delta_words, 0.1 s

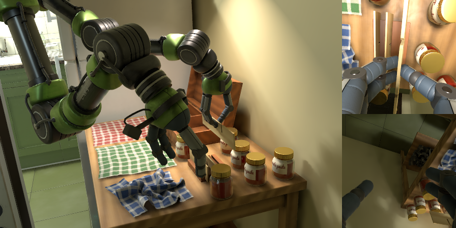R 1 294 572, 19 97 17, -67 0 75, 73, tips 0 -45 145, 12 45 147, -12 45 147. L 111 364 957, -4 100 -1, 96 4 29, 0, tips 0 8 144, 12 -7 146, -12 -7 146. Base. Camera 522, -2 33 94, 100 7 0

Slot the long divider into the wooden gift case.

R left 1 up 6 close 1t500500500i500501500m500501500 L up 6t500475484i500521488m500521488 B500500500
